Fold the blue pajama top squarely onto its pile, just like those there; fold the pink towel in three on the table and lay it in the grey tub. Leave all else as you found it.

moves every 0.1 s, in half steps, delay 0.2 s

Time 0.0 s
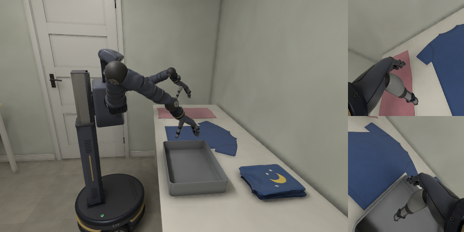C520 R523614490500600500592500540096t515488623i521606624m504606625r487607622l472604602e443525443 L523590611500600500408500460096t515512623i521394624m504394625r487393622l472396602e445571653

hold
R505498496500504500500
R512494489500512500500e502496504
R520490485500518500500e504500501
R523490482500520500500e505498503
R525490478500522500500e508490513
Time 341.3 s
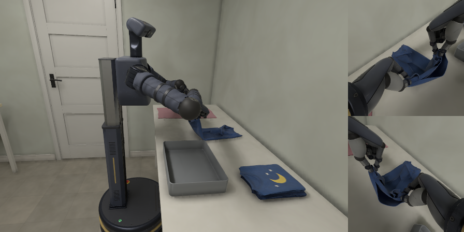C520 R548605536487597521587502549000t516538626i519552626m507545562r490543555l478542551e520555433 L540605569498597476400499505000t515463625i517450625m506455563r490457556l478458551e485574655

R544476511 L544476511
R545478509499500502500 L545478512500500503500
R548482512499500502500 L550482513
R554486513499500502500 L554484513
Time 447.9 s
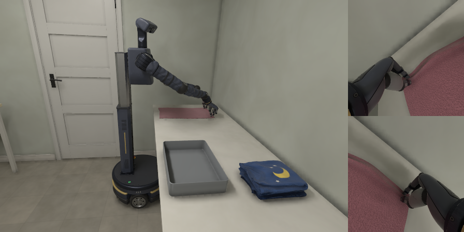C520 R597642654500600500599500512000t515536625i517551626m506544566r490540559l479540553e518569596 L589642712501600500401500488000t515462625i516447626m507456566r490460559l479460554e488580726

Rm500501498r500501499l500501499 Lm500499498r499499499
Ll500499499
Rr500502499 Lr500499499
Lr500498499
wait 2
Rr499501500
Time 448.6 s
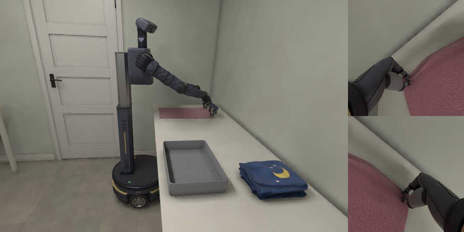C520 R597642654500600500599500512000t515535625i517551626m506545562r490543556l478542551e518569596 L589642712501600500401500488000t515462625i516447626m507455563r490457556l478458551e488580726

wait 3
R497494498 L496496499
R492484497 L491484499
R490476498 L488476499
R487470501501500498500 L486472500501500498500
R483470500 L481472499
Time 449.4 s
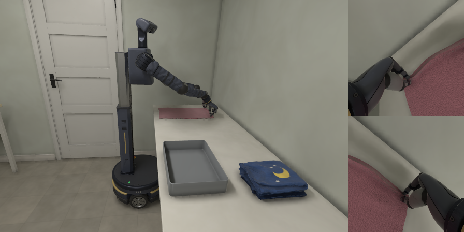C520 R595640653500600500599500511000t515536625i517551626m506545562r490543556l478542551e519569592 L588639712500600500401500488000t515462625i516447626m507455563r490457556l478458551e486580728

R480472498500500497500 L478472497500500497500
R476472496500500497500 L475472497500500497500
R472472495501500496500 L473472496500500497500
R469472495 L471472497501500496500
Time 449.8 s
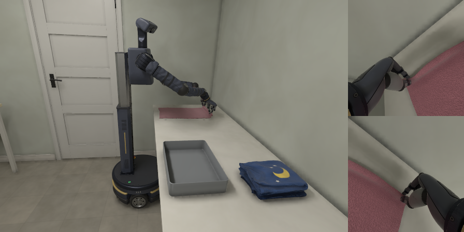C520 R591633653502600500599498511000t515536625i517551625m506545562r490543556l478542551e519570585 L584633712502600500401502488000t515462625i516447626m507455563r490457556l478458551e481581733

R466474496500500497500 L466472496
R466472496501500496500e500498468 L466472496500500497500
R466470496501500496500 L466470496501500496500
R467468494501500496500 L467470494501500496500
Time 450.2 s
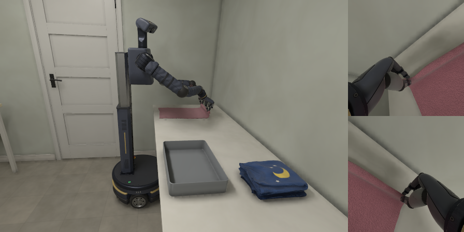C520 R584627652505600501599495511000t515536625i517551625m506545562r490543556l478542551e519571578 L577627711505600501401505488000t515462625i516447626m507455563r490457556l478458551e475581737

R465468495501500496500 L467468494502502494500
R465468495500500493500 L465468495500502493500
R462468495500500493500 L462468495500500493500
R460472494500500493500 L462470495500500493500
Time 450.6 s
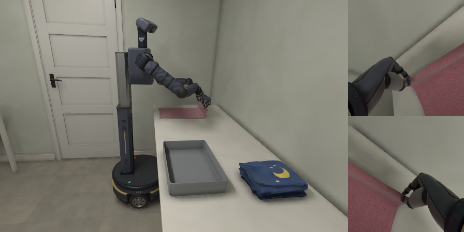C520 R577620651510599501599490511000t515536625i517551626m506545562r490543556l478542551e518572572 L570620710510599501401510489000t515462625i516447626m507455563r490457556l478458551e468581742

R460474494502500494500 L460474494500500493500e468492524
R457476495501500491500 L456476493501500491500
R455478495501500488500 L453478494501500491500
R450484494501500488500e491506481 L453484494502500490500
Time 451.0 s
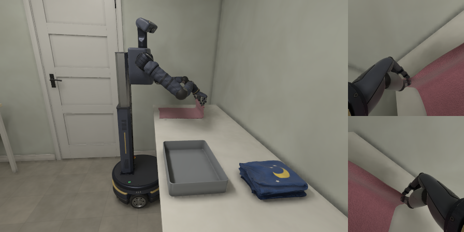C520 R569614650516599502598484511000t515536625i517551626m506545562r490543556l478542551e516573567 L561614709516599502402516489000t515462625i516447626m507455563r490457556l478458551e460580747

R451492493501500491500 L453490494501500488500
R453500494501500491500 L451500493500500490500
R453510494500500490500 L453510494501500491500
R453518494500500490500 L455520495501500491500
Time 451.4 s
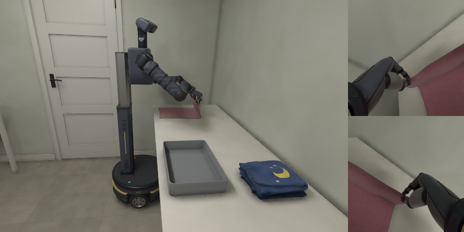C520 R559612649524597503597476511000t515536625i517551626m506545562r490543556l478542551e513575564 L551612708524597502404524489000t515462625i516447626m507455563r490457556l478458551e450579750

R455524495501500491500 L456524493501500491500
R457528495501500491500 L456526493501500491500
R459528496501498491500e483516493 L459528496501500491500
R463528496500498493500 L462528495501500491500
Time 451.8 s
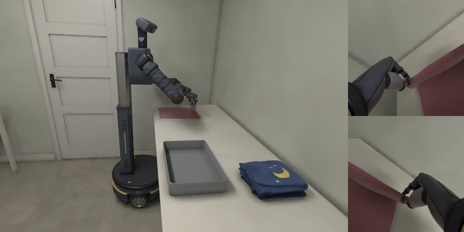C520 R549617648531595504595469511000t515536625i517551626m506545562r490543556l478542551e508580562 L542617707530595503405531489000t515462625i516447626m507455563r490457556l478458551e439580751

R466528496500500493500 L466530496501500491500
R469530495500500493500 L469532495502500494500
R469532495500500493500 L469532495502500494500e462502491
R472532495502500494500 L471532497500500493500
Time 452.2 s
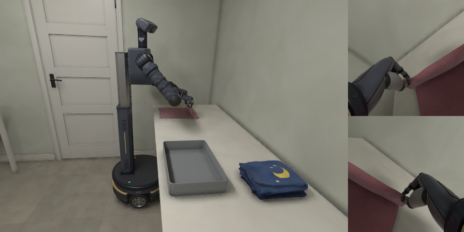C520 R542623647536593504593464511000t515536625i517551626m506545562r490543556l478542551e504584561 L535623706536593504407536489000t515462625i516447626m507455563r490457556l478458551e429581749

R473532496502500494500 L472532498500500493500
R473530496499500494500 L475530497
R475528497501500496500 L476528496501500496500
R478526497501500496500e487510501 L479526495501500496500
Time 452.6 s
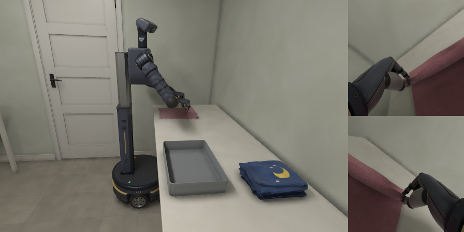C520 R537629646540591505591459511000t515536625i517551626m506545562r490543556l478542551e500587560 L529629705540591505409540490000t515462625i516447626m507455563r490457556l478458551e421582746

R481526496e492508501 L481524496501500496500
R482524497500500497500e489508502 L482524497
R484522499e487508501 L484522499501500498500
R490512500501500498500e493504500 L488512499501500498500
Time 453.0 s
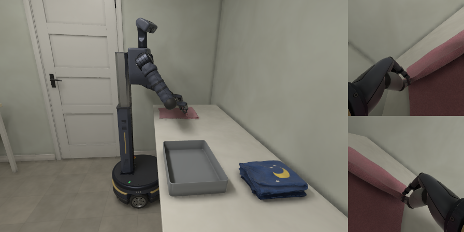C520 R532635646543590505590457511000t515536625i517551626m506545562r490543556l478542551e497589561 L525635705543590505410543490000t515462625i516447626m507455563r490457556l478458551e415584742

R496504499 L496504499
hold
hold
R494506498500500497500 L496506499500500497500
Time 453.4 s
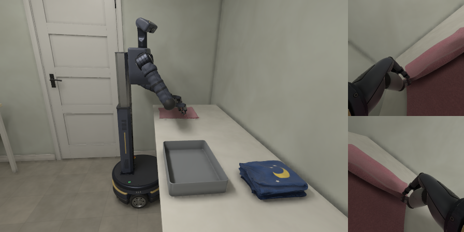C520 R531636645543590505589456510000t515536625i517551626m506545562r490543556l478542551e496590561 L523636704543590505411544490000t515462625i516447626m507455563r490457556l478458551e414584741

R487512498501500496500 L488512499501500496500
R484516499501500496500 L482516497501500496500
R487514498501500496500 L485514497501500496500
R491508499 L491510499
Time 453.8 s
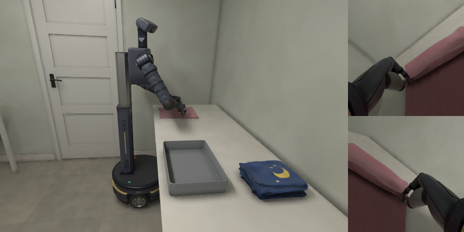C520 R529638645545589505588454510000t515536625i517551626m506545562r490543556l478542551e494591561 L522638704546589505412546490000t515462625i516447626m507455563r490457556l478458551e411585738

R496504499
L500500500
hold
hold
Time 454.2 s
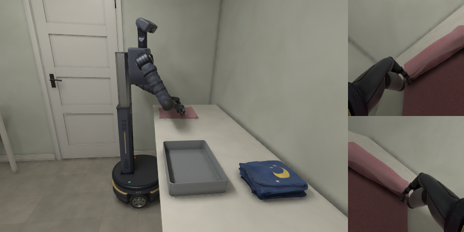C520 R528640645547588505588453510000t515536625i517551626m506545562r490543556l478542551e493592561 L520640704547588505412547490000t515462625i516447626m507455563r490457556l478458551e409585737

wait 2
L498498499
hold
L500500500
R500500497
hold
Rt504531486i506470484 Lt504468485i506532483
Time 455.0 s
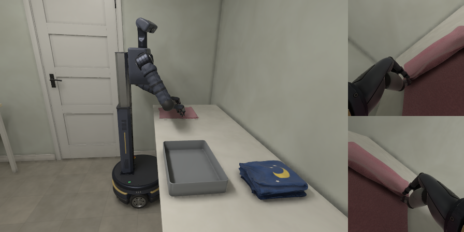C520 R528640645547588505588453510000t515536625i517551626m506545562r490543556l478542551e493592561 L520639704547588505412547490000t515462625i516447626m507455563r490457556l478458551e409585737

R500498500t502518492i503484492m500499504r500498502l500499501 L498498499t503482492i504518492m500501503r500502502l501501502
Rt501497499i500508500m500500507r501496505l501498505 L497498498t501504498i500493500m500501506r500501504l501503504
R497496500t500485500i498521500m500499510r500498508l501497506 L496496499t501517500i499480500m500502509r500502509l501502507
R497494500t499483500i496523499r500499507l501499506 L497496500t501519500i499479500m500500505
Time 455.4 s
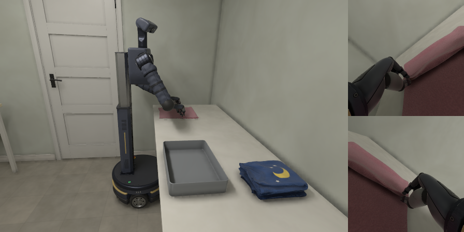C520 R528639645546588505588453510000t516536624i518553626m506544566r490541558l478541553e493592561 L520639704547588505412547490000t515463624i516446626m507456566r490458558l479460553e408585737

R497494500i498517499m500500502 L497494500i499484499l500500503
R498494499t500495500i499505500m500500502r500500502l500500502 L498492499t500505500i500496499m500500502r500500502l500500502
R497492498499500502500r500500501 L498492499500500503500m500500504
R496488499499500504500l500500501 L496490499499500504500i500501500
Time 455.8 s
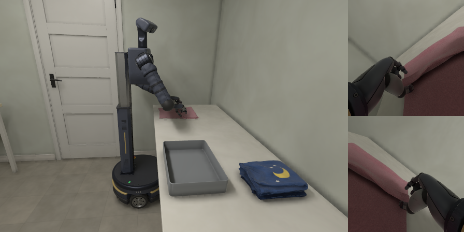C520 R527638645546588505588453510025t515520624i515575625m506544572r490540565l479539559e493592560 L520638704547588505412547490025t516481624i515426625m507456571r490459565l479461559e408584737

R496484499 L496484499499500504500
R494480498501500506500i500499500 L493480500499500504500
R491472499499500509500e511492498 L491472499499500509500e513480534
R490466498498500513500e514492498 L488466499498500513500e522474542
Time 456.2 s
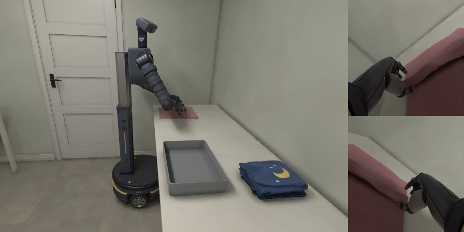C520 R526635645544590505589456511024t515520624i515574626m506543574r490540566l478539560e494591560 L518635704544590505411544490024t516480624i515426625m507456575r490459566l479461560e409582740

R488460499497500518500e513492499 L490458498499500516500e525470544
R487456498497500518500e512492501 L488454496497500518500
R488454499499500516500 L488456496497500518500
R491462499498500513500 L488462499500500514500
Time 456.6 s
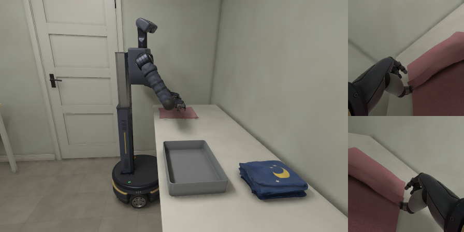C520 R523627644533594504594467511024t515520624i515574626m506543574r490540566l478539560e497589559 L516627703534594504407534489024t516480624i515426625m507456575r490459566l479461560e414576749

R494472498499500509500 L493472500500502510500
R496482499498500506500 L496482499
L498492499500500503500
R500496500
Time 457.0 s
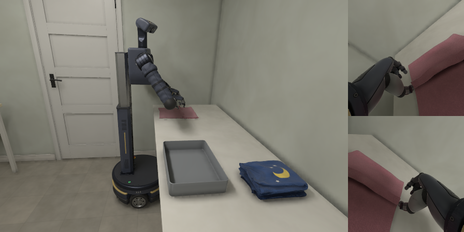C520 R521621644526597503596474511024t515520624i515574626m506543574r490540566l478539560e498589560 L513621703526596503404527490024t516480624i515426625m507456575r490459566l479461560e417573754

hold
hold
hold
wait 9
R509506501499500504500t500494500i500506500 L509504501498500506500t499506500i500494500
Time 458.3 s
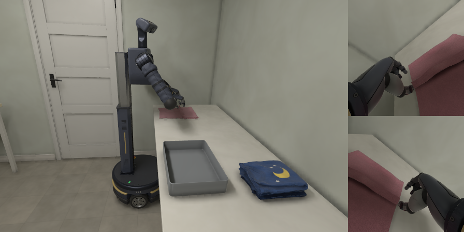C520 R521620644526597503596474511024t515520624i515574626m506543574r490540566l478539560e498589560 L513620703526597503404526489024t516480624i515426625m507456575r490459566l479461560e418573754

R518512503499500512500t500492500i500508500 L519510504498500510500t499509500i500491500
R525514503500500514500 L525514506498500513500
R524516504499500516500t500496500 L527516504499500516500t500504500
R522520503497500518500 L524520504497500518500i500499500
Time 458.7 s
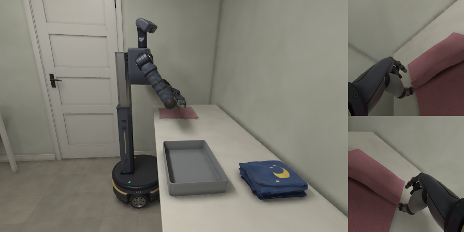C520 R524622644519598503597481511034t515513624i515581626m506543574r490540566l478539560e499588560 L516622704520598502403520489035t515488624i515419625m507456575r490459566l479461560e422574754

R519522504497500518500e512492504 L520522502496500519500
R516524501499500519500 L514524500498500520500
R512526501498500520500 L512526501499500519500
R507528500498500520500 L507528500497500518500
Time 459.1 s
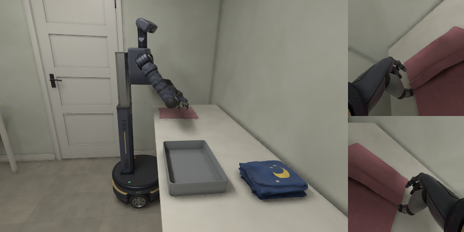C520 R528627645506600501599494512036t515512624i515582626m506543574r490540566l478539560e501587560 L520627704506600501401506489037t515489624i515418625m507456575r490459566l479461560e431577753

R503528500497500518500 L504528501497500518500
R502528501497500518500 L504528501497500518500
R502528501499500516500 L502528501497500518500
R497526500499500512500 L496526499499500512500
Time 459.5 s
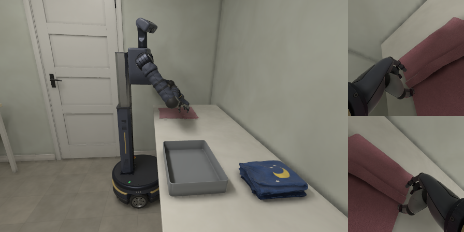C520 R528633645491600499599509511036t515512624i515582626m506543574r490540566l478539560e501587561 L521633704492600499401492489037t515489624i515418625m507456575r490459566l479461560e436580751

R491524499 L491524499501500506500
R491516499 L491516499
hold
R498500499
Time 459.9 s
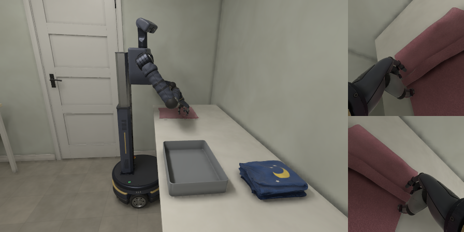C520 R527638645486599498598514511036t515512624i515582626m506543574r490540566l478539560e499588562 L520638704486599499402486489037t515489624i515418625m507456575r490459566l479461560e437581750

R500500500 L500500500
hold
R493500500 L493498500
R487498498 L487498498
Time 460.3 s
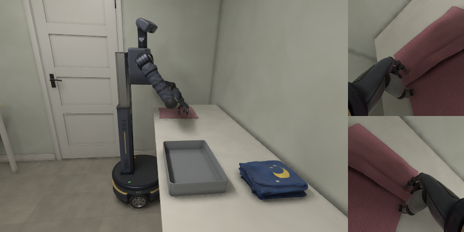C520 R527638645486599498598514511036t515512624i515582626m506543574r490540566l478539560e499588562 L520638704486599499402486489037t515489624i515418625m507456575r490459566l479461560e437581750

R482498497e501498496 L482498497
R482498497 L482498497
R483494496 L482496497
R481492496 L482492497
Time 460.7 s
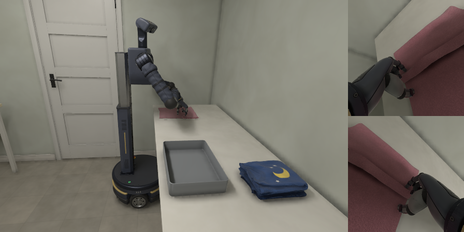C520 R524638645487599499598513511036t515512624i515582626m506543574r490540566l478539560e499588561 L516638704486599499402486489037t515489624i515418625m507456575r490459566l479461560e435580751

R481490496 L481490496
R480490498 L481490496
R480492498 L478492497
R478494497 L478494497
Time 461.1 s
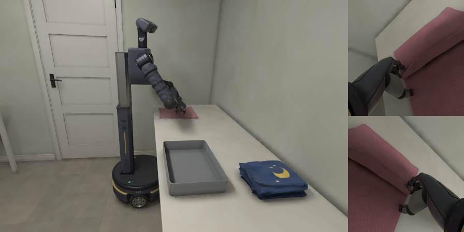C520 R520636644487599499598514511036t515512624i515582626m506543574r490540566l478539560e498589560 L512636703486599499402486489037t515489624i515418625m507456575r490459566l479461560e432578752

R476498496 L478498497
R478504497 L478502497
R482508497 L482508497
R490512498 L488512499
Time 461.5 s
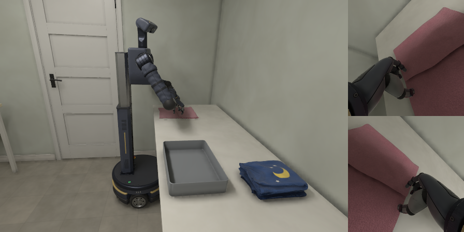C520 R515636643487599499598514511036t515512624i515582626m506543574r490540566l478539560e496590560 L508636702487599499402486489037t515489624i515418625m507456575r490459566l479461560e429577753

R494514498 L493514500
R496514499 L496514499
R498508499
R500502500 L500502500
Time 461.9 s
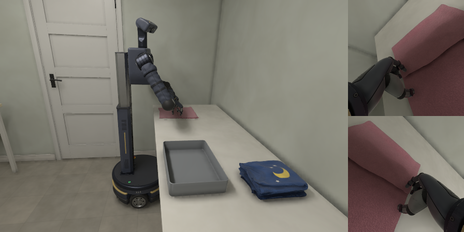C520 R513638643486599498598514511036t515512624i515582626m506543574r490540566l478539560e494591559 L506638702486599499402486489037t515489624i515418625m507456575r490459566l479461560e427577753

hold
hold
R497494500501500496500t500506500i500495500 L499494502501500496500t500495500i500505500e499490509
R496488502501500491500 L498488503500500490500e490486510
R492484504502500487500i500495500 L496484502501500488500t500495500i500505500e483486507
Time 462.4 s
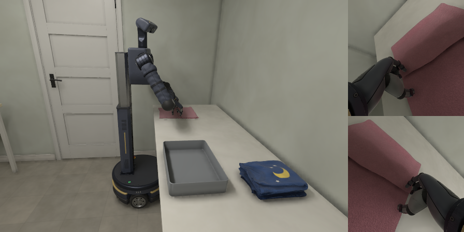C520 R513638643488599499599513511035t515513624i515581626m506543574r490540566l478539560e494591559 L506638702488599499401488489036t515488625i515419625m507456575r490459566l479461560e427576753

R491482503502500487500t500504500i500495500 L496482502502500487500t500496500i500505500e481486506
R492482501502500487500t501500500i500498500 L497482505502500487500t500496500
R494486501501500488500t501508499i501491499m500500499r500500499l500500499 L496486502501500488500t500496500i500503500
R498492503t500502500i500499500m500501500r500500501l501500500 L497492500500500493500t501494499i501507499m500500499r500500499l500500499
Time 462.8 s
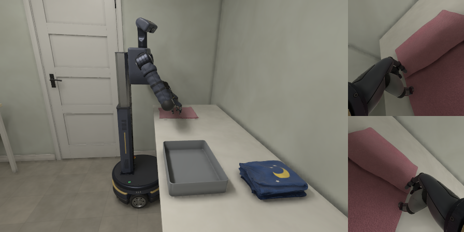C520 R512635644497600500599503512026t515518624i515575626m506543574r490540566l478539560e493591560 L505635703497600500401497489026t515482625i515425625m507456575r490459566l479461560e423573755

Rt500506499i501493499m500500499r500500499l500500499 Lt500499500i500501500r500501500l500501500
Rt499498500i499503500m500500501r500500501l500500501
R500500500 Lm499500500r500500501l500500501
L500500500 B499500499
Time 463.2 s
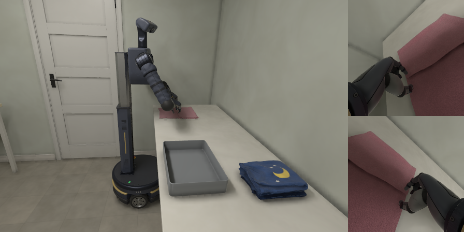C520 R512634644500600500599500512019t515523624i516570625m506544574r490540566l478539559e493592560 L505634703500600500401500489022t515479624i515428625m507456574r490460566l479461559e422572755

Ri500501500 B491500500
B476500500
B460500501
B450500501
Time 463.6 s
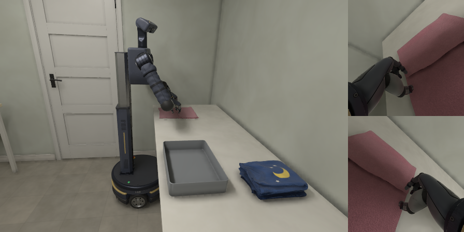C520 R508634644499600500599501511023t515520624i515573625m506544574r490540566l478539560e489592560 L502634703499600500401499489023t515480625i515427625m506456574r490460566l478461560e418572755

B447500501
B451500501
B462500501
B477500501
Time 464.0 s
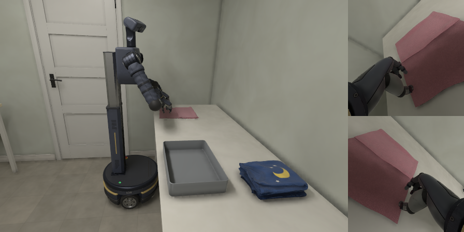C520 R485633641500600500599500512023t515520624i515573625m506544574r490540566l478539560e468592557 L479633700500600500401500488023t515480625i515427625m506456574r490460566l478461560e396572752

hold
hold
hold
hold
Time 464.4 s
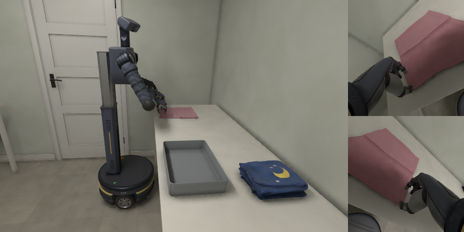C520 R480634641500600500599500512023t515520624i515573625m506544574r490540566l478539560e462592557 L473634700500600500401500488023t515480625i515427625m506456574r490460566l478461560e390572752

hold
hold
R500504500 L500504500
R503510500 L503510500
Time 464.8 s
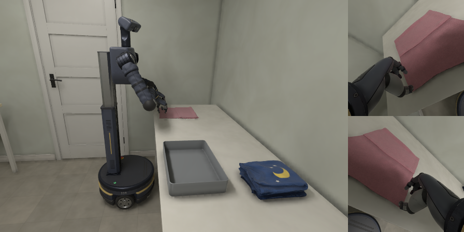C520 R480634641500600500599500512023t515520624i515573625m506544574r490540566l478539560e462592557 L473634700500600500401500488023t515480625i515427625m506456574r490460566l478461560e390572752

R501512498 L501512498
R498512499 L500510500
R498512499 L498510499
R500512500 L498512499
